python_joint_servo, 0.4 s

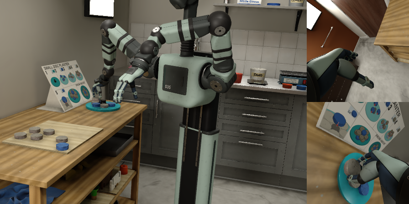R joints 151 42 -88 121 -20 20 15, 73 -642 84, -1 2 -100, -8 -100 -2, 30, tips 12 11 104, 13 68 105, 5 38 53, -8 36 47. L joints 146 17 54 107 56 -9 -4, 515 84 279, 0 0 -100, -100 0 0, 81, tips 13 10 103, 18 -89 104, 3 -89 105, -11 -90 102. Torso joints 723. Base. Camera 1334 951 549, -73 -65 -23, -68 73 6
right.servo_j([2.635, 0.725, -1.542, 2.105, -0.346, 0.347, 0.255])
right.gripper.move(0.030)
right.move_thumb(0.012, 0.011, 0.104)
right.move_index(0.013, 0.068, 0.105)
right.move_middle(0.005, 0.038, 0.053)
right.move_ring(-0.008, 0.036, 0.047)
left.servo_j([2.542, 0.304, 0.942, 1.865, 0.983, -0.153, -0.064])
left.gripper.move(0.081)
left.move_thumb(0.013, 0.010, 0.103)
left.move_index(0.018, -0.089, 0.104)
left.move_middle(0.003, -0.089, 0.105)
left.move_ring(-0.011, -0.090, 0.102)
torso.move(0.723)
base.move(0.000, 0.000, 0.000)

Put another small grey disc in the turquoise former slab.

right.servo_j([2.614, 0.980, -1.916, 1.885, -0.805, 0.326, 0.074])
right.gripper.move(0.014)
right.move_thumb(0.013, 0.030, 0.101)
right.move_index(0.014, 0.051, 0.103)
left.servo_j([2.542, 0.304, 0.942, 1.863, 0.983, -0.154, -0.066])
torso.move(0.722)
